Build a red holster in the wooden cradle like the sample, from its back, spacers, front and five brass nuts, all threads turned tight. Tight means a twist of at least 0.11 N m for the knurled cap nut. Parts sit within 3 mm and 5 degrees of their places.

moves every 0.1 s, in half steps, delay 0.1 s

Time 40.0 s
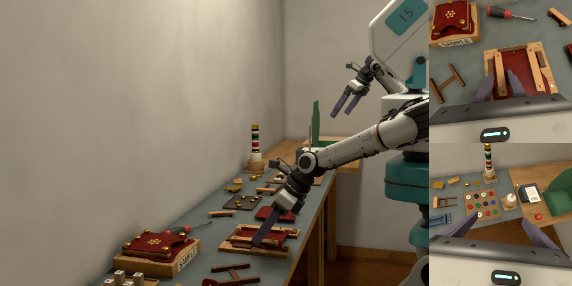C510 R636558750457582538566500575128e717553745 L525622551447582520535500594041e616535498

L500460500
L500450514
L501454540e496506499
L499468559
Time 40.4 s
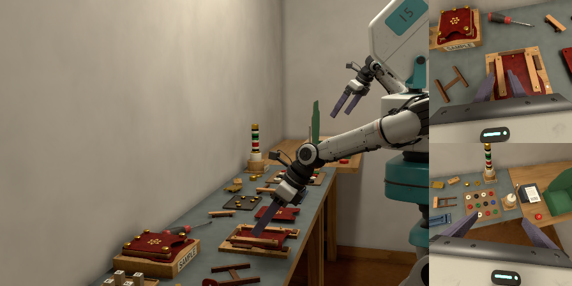C510 R636558750457582538566500575128e716553745 L525615552446582520535500594041e618534498

L496482575500502500500
L496494586
L495500594
L494500601
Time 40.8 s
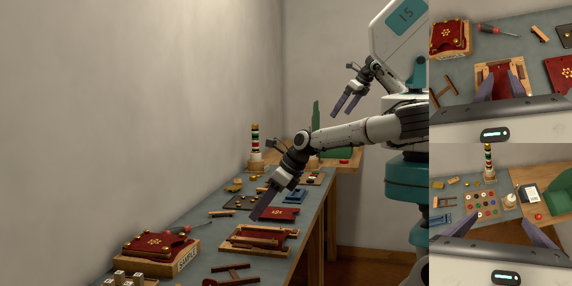C510 R636558750457582538566500575128e717553745 L524610568447582520536500593041e608538500

L497500603501502501500
L501500605
L508500606500502500500
L514500606
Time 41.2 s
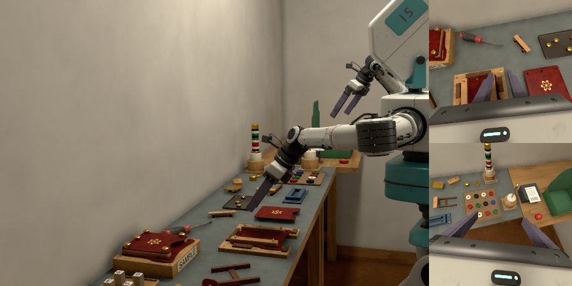C510 R636558750457582538566500575128e717553745 L524610591446582521536500593041e588546508

L515500604501502499500
L518500604
L522500603501502501500e432532590
L525500602e440528600
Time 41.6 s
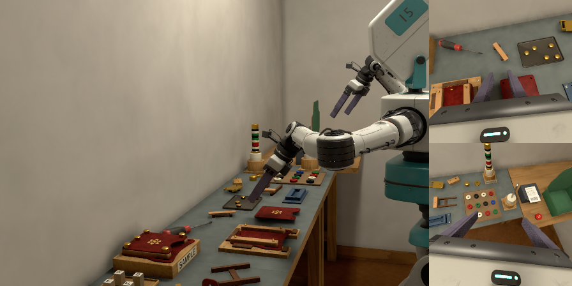C510 R636558750457582538566500575128e717553745 L527610615447582521537500593041e569557526

L525498602500502500500
L528502602500504500500
L528502602
L528500602500502500500
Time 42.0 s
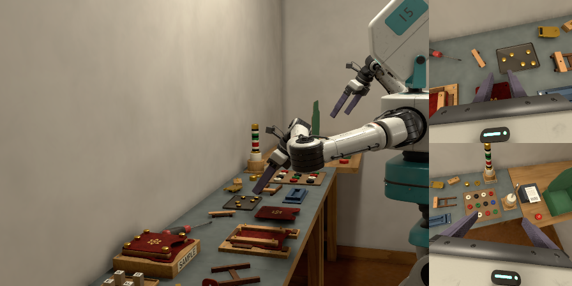C510 R636558750457582538566500575128e717553745 L533610637447582522539500592041e558563549

L528500600
L527500594e492504597
L526500587501502501500
L523498581
